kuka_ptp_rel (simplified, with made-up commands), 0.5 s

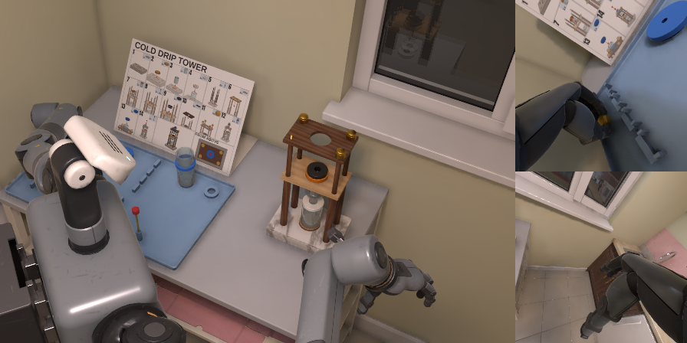R joints 79 94 -66 133 75 -69 64, 543 -223 1217, 0 0 -100, 100 0 0, 96, tips 17 -13 122, 29 106 123, 6 107 125, -18 107 121. L joints -18 56 22 38 75 -26 -40, 132 885 803, -20 27 -94, -81 -58 0, 18, tips 17 -30 123, 25 -65 124, 6 -64 124, -13 -40 66. Torso joints 748. Base. Camera -14 -780 2315, 30 62 -72, 91 -40 3

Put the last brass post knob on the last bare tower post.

R: PTP_REL {A1 -0.01, A2 -0.06, A3 -0.02, A4 -0.06, A5 -0.02, A6 0.00, A7 -0.01}
L: PTP_REL {A1 -8.81, A2 -3.07, A3 0.91, A4 12.17, A5 -8.41, A6 1.47, A7 12.63}
L: GRIP(2.9)
L: SET_thumb({thumb_x -0.7, thumb_y 3.7, thumb_z 0.7})
L: SET_index({index_x 0.1, index_y 0.2, index_z 0.8})
L: SET_middle({middle_x 0.0, middle_y 0.1, middle_z 0.2})
L: SET_ring({ring_x -0.1, ring_y -0.1, ring_z -3.9})
